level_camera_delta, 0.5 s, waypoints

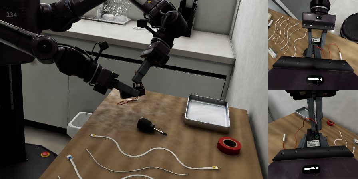R 34 368 823, 91 41 6, 23 -38 -90, 40. L 42 324 830, -49 76 -44, -22 38 90, 4. Camera 454, 4 40 92, 99 -10 0

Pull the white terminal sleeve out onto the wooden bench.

R500505498500500502490 L494479507500501501496
